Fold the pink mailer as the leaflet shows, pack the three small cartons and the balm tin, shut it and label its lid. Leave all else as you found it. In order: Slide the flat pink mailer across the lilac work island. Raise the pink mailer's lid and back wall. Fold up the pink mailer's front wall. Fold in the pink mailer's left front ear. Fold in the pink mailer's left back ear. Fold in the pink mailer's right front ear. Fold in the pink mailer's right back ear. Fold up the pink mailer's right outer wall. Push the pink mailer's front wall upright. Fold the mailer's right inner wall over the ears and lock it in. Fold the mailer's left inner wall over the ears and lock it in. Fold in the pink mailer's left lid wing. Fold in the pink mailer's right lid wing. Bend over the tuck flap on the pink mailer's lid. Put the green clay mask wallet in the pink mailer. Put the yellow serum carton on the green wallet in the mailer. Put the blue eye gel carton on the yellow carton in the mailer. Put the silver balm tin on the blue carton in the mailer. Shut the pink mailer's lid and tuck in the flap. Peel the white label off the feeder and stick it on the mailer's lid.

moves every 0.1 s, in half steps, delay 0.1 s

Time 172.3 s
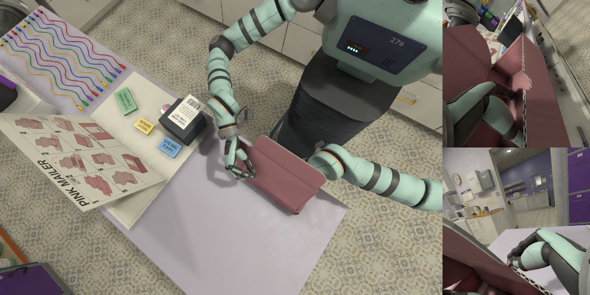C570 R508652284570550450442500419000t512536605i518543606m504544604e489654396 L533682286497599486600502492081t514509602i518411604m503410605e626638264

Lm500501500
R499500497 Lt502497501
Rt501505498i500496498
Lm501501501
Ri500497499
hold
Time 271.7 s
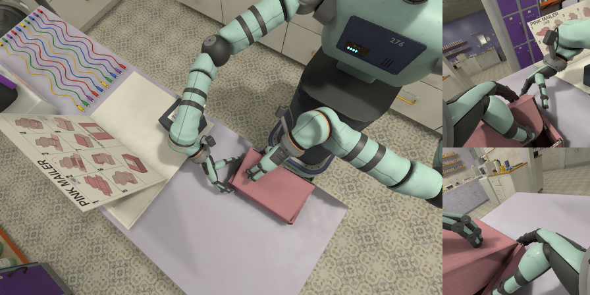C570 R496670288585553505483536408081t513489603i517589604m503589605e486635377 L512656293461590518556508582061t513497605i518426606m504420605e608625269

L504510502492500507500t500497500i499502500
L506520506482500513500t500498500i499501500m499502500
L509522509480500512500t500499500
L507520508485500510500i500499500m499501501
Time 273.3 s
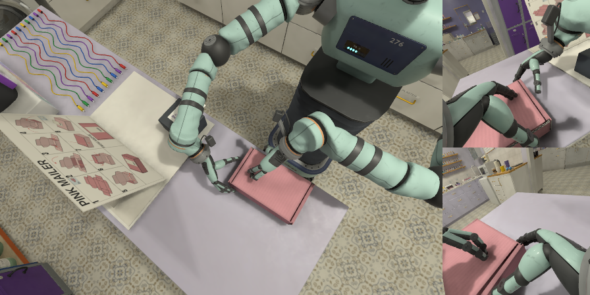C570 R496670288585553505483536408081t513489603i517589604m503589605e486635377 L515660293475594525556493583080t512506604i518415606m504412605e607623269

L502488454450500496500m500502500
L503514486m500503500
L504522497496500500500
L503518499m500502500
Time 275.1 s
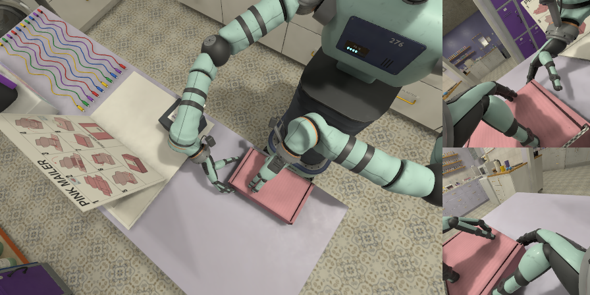C570 R496670288585553505483536408081t513489603i517589604m503589605e486635377 L515665286477597503556510582078t513506605i518415606m503415605e606623270

hold
hold
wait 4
R495462497 L523474469499518493500t500498500i500501500m500503500
R484428496499500502500t500508502i500493502m500498500 L545452440499540486500t500492500i500507500m500509500
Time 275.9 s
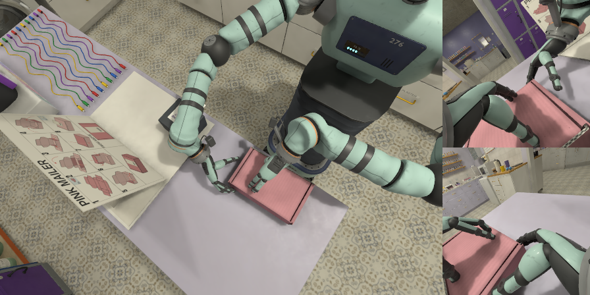C570 R495667287585553505483536408081t513489603i517589604m503589605e486633377 L517663283480598504561509579077t513505605i518416606m503416605e609622268

R485422508496494507500t500514502i500488502m500492500 L560450430498562478500t500490500i500510500m500512500
R487432525489486517500t500516501i500486501m500488500e486460513 L567458429497576471500i500509499m500512500
R484448546477472535500t500512500i500490500m500488500 L570462433495582470500t500494499i500509499m500512500
R486462560467456553500t500509500i500491500m500488500 L568464436495584470500t500492499i500510499m500512500
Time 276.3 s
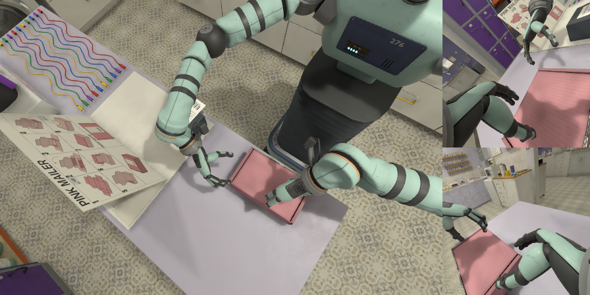C570 R491653292575566508489525404059t513505605i517574606m503578605e482625382 L531654268503600506593495536053t513495605i518428605m503430605e625615260

R488474569468448560500t500511500i500490500m500488500 L568466436496584469500t500490500i500512500m500505500
R492482570469444563500t500511500i500490500m500488500 L565468442496578469500t500490500i500505500m500505500
R494486571473440563500t500504500i500495500m500493500 L541480465499548481500t500497500i500505500
R493488573477438565500t500503500i500495500m500495500 L515492490499518493500t500497500
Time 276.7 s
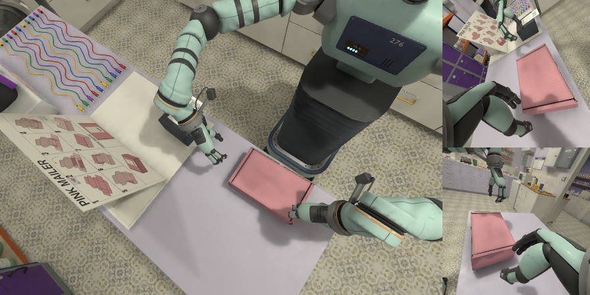C570 R487650308531594512525504403036t513516605i517564606m503564605e479622395 L544648256523597497596477485034t513485605i518437605m503438605e628612260

R493490573480436564500t500503499i500495499m500499499 Lt500497500
R494492574484434564500t501514497i500489498m500495499 Lt500487498i500507499m500504499
R494494574488430564500t500501500i500498500m500499500 Lt500498500i500501500m500501500
R494494574493426564500t500508499i500495499m500496500 Li500499500m500499500
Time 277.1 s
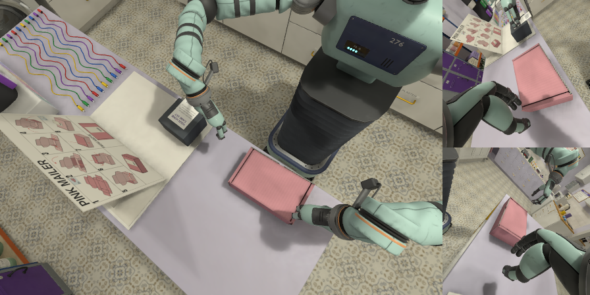C570 R483649323479598500566514426023t513523603i517556605m503561605e478619409 L544648256524597496596476484023t513478604i518443605m503441605e628612260

R492494575498424563500t499495501i500505500m500500501
R491496577503422563500i500504500 Lm500499500
R491498577508420561500m500501500
R488498578512418558500 L504496502
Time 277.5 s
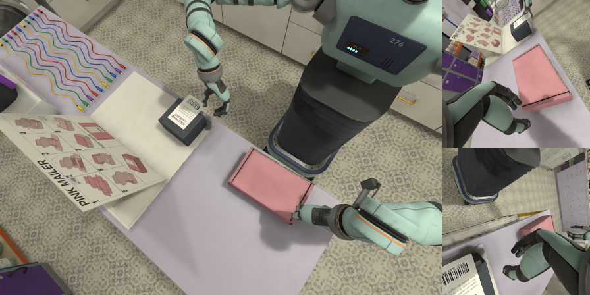C570 R479648339443578475582551472028t512519604i517560605m503560606e480615424 L544648256524597496596476484029t513482605i518440605m503439605e628612260

R486496577517414557500
R482496576521414554500
R475502568522418548500
R469510558523426542500e546418554
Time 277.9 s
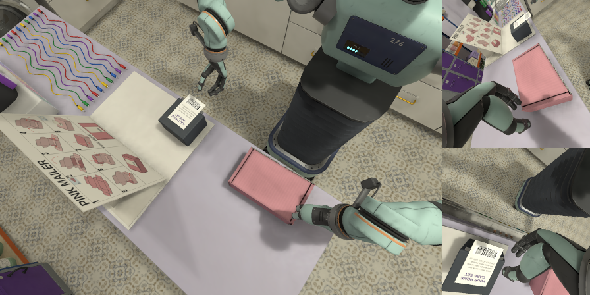C570 R475647354441559445554579528029t512518604i517560605m503561605e487604441 L545648256524597496596476484029t513482605i518440605m503439605e628612260

R464522526517452527500e515480519
R463530489e476570485
R472524480
R490510493500500500500
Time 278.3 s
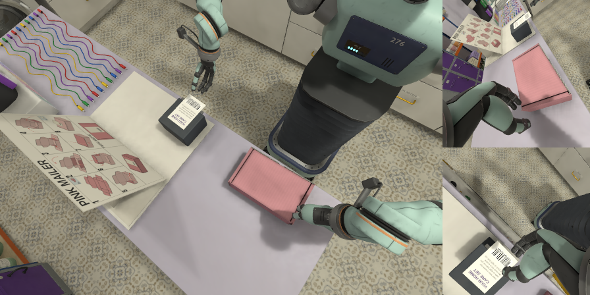C570 R467653355447557437537582544029t512518604i517560605m503561605e487608442 L544648256524597496596476484029t513482605i518440605m503439605e627612260

hold
hold
hold
hold
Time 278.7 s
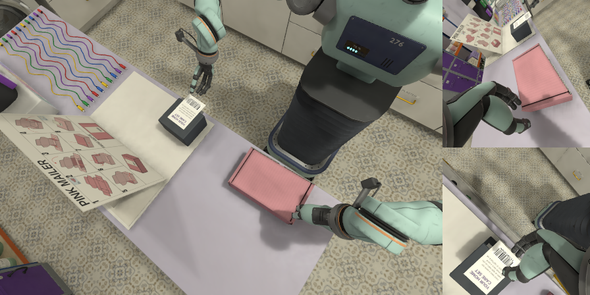C570 R467653355447557437537582544029t512518604i517560605m503561605e487608442 L545648256524597496596476484029t513482605i518440605m503439605e628612260

R498498499 L498500499
R498500499 L499500497
hold
L504498502
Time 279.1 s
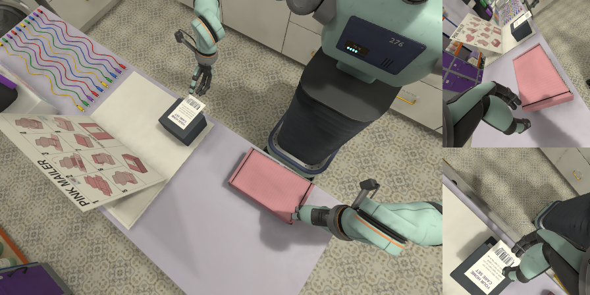C570 R467654354447557437537582544029t512518604i517560605m503561605e487608442 L544648255524597496596476484029t513482605i518440605m503439605e627612260

hold
hold
R508530506
R511558508t500503500i500498500m500497500
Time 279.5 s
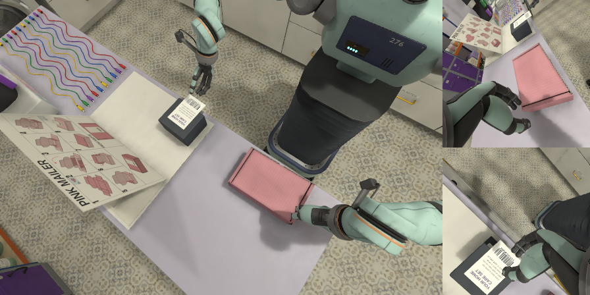C570 R467657355447557437537582544029t512518604i517560605m503561605e487610442 L544649255524597496596476484029t513482605i518440605m503439605e627612260

R503542499t500505500i500496500m500495500
R492516489t500505500
R491504486t500505500i500496500m500495500
R494500490i500496500m500496500
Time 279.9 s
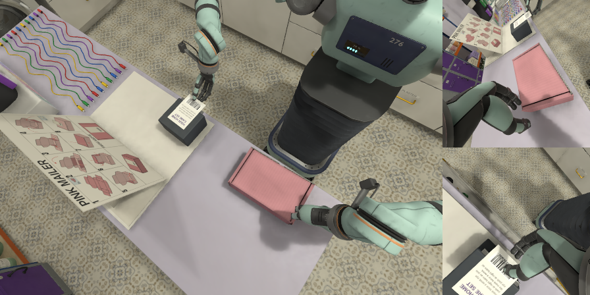C570 R466663353448557437537582544020t512524604i517556605m504555605e485616440 L544649255524597496596476484029t513482605i518440605m503439605e627612260

Rt500501500i500499500m500499500
Rt501505498i500497499m500498499
Rt500504500i500496500m500497500
Rm500496500
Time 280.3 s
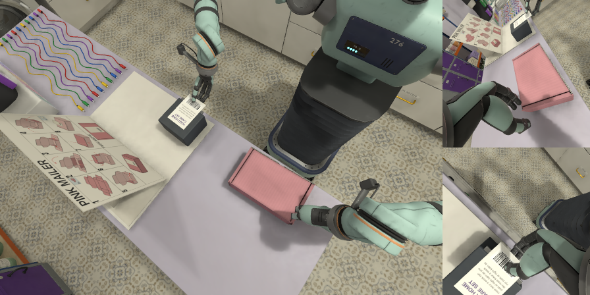C570 R466663353447557437537582544012t513528604i517552605m504552605e485617440 L544648255524597496596476484029t513482605i518440605m503439605e627612260

Rm500496501
Rt500503500i500496500m500495500
Rt500504500i500496500m500495500
Rt500504500i500496500m500494500
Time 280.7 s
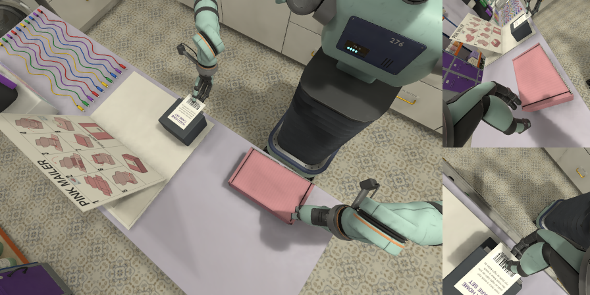C570 R466663352447557437537582544004t513531604i517548605m504547605e485617440 L544649255524597496596476484029t513482605i518440605m503439605e627612260

Rt500504500i500495500m500495500
Rt500504500i500495500
Rt500501499i500498500m500499499
Rt500505498i500499499m500497498
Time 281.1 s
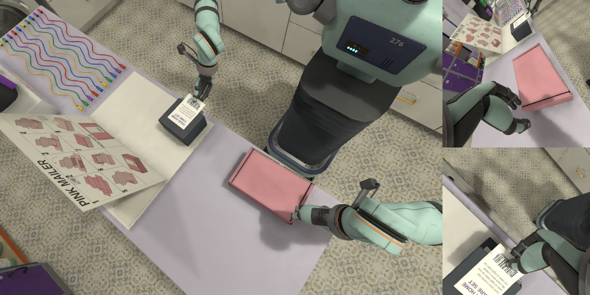C570 R466663353447557437537582544000t513532605i517544606m503544606e485617440 L544648255524597496596476484029t513482605i518440605m503439605e627612260

Rt501509496i500496497m500496497
Rt501511496i500495497
R502494501
R504488502
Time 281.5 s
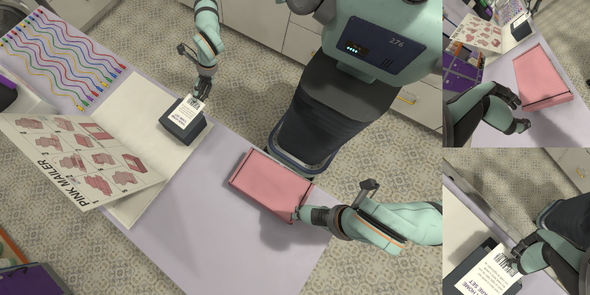C570 R465663352447557437537582544000t513534604i518543604m503543605e485617440 L544649255524597496596476484029t513482605i518440605m503439605e627612260

R504480502
R504470502
R505460503
R505454503
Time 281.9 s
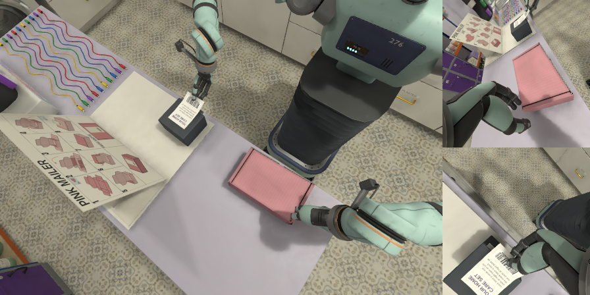C570 R466658352447557437537582544000t513534604i518543604m503543605e485613440 L544649255524597496596476484029t513482605i518440605m503439605e627612260

R504452502
R502450501
R500448500
R502446501
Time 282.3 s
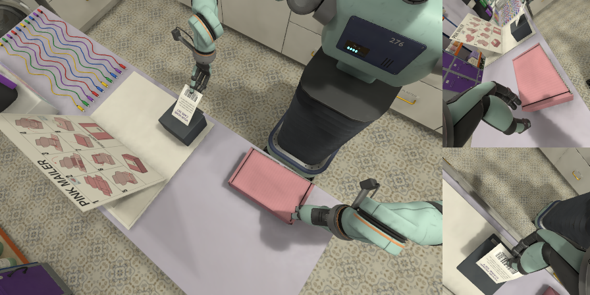C570 R466647352447557437537582544000t513534604i518543604m503543605e486607440 L544649255524597496596476484029t513482605i518440605m503439605e627612260

R504450502
R504468502
hold
hold
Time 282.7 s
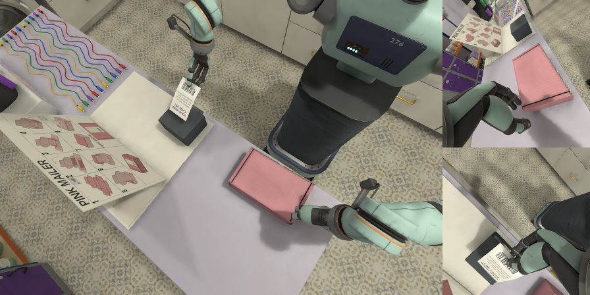C570 R466641352447557437537582544000t513534604i518543604m503543605e486604439 L544649255524597496596476484029t513482605i518440605m503439605e627612260

hold
R534500466497506496500
R568502432495510493500
R581502416495506493500
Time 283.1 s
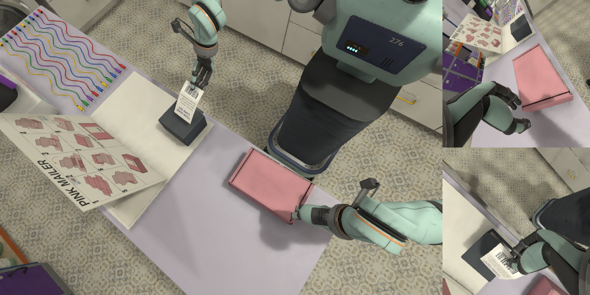C570 R473641345446558438541582541000t513534604i518543604m503543605e482610431 L544648256524597496596476484029t513482605i518440605m503439605e627612260

R581504416496504495500
R582504419496500500500
R580502422495496502500
R580502422493494505500
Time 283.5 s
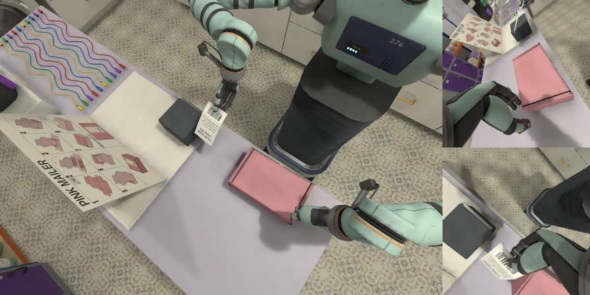C570 R490643326446556437541583538000t513534604i518543604m503543605e477615407 L544649255524597496596476484029t513482605i518440605m503439605e627612260

R580504422493492510500e509524389
R580506422490490515500e517528391
R579508424486488518500e526528396
R576516425483486518500
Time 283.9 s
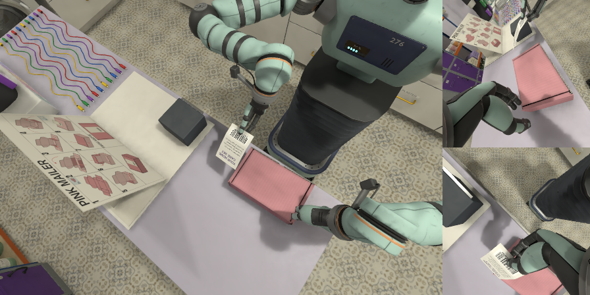C570 R507645309446545429529589534000t513534604i518543604m503543605e481620383 L544649255524597496596476484029t513482605i518440605m503439605e627612260

R574524424483486518500
R574534429489490512500
R566540436e552546428
R539526462
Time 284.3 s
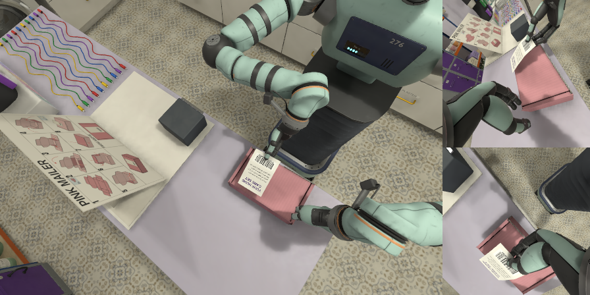C570 R523652292447534422518594529000t513534604i518543604m503543605e492628364 L544649255524597496596476484029t513482605i518440605m503439605e627612260

hold
R500500504
hold
hold
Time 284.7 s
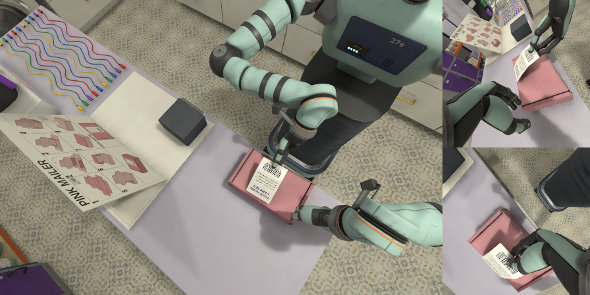C570 R524653290447534422519594529000t513534604i518543604m503543605e493629362 L544649255524597496596476484029t513482605i518440605m503439605e627612260

hold
R499496502
L501494503
hold
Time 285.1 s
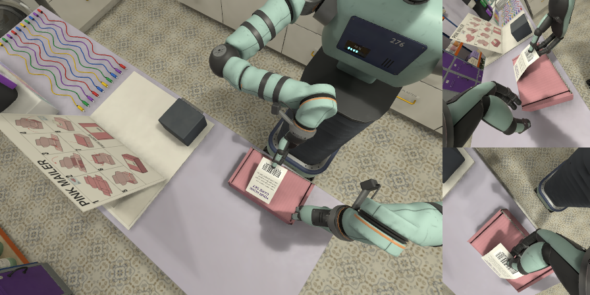C570 R524653290447534422519594529000t513534604i518543604m503543605e493629362 L544648255524597496596476484029t513482605i518440605m503439605e627612260

hold
hold
R500502504500508500500 L466502530
R499506506500514500500 L432508555
R497510505498510499500 L420512561
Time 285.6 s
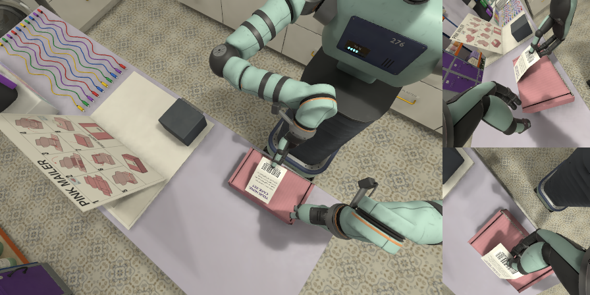C570 R524654291444534424520594528000t513534604i518543604m503543605e493628362 L539649259524597496596476484029t513482605i518440605m503439605e620612262

R498514504 L420516561
R502514505 L424526562
R504512505 L432534555
R504506502 L462540534
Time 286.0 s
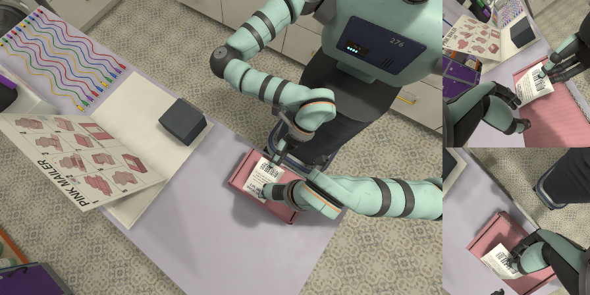C570 R523657291442534426521594527000t513534604i518543604m503543605e493631362 L521654272525597496595475484029t513482605i518440605m503439605e604614270

L491540513
L503536504
L504526500
L504514500
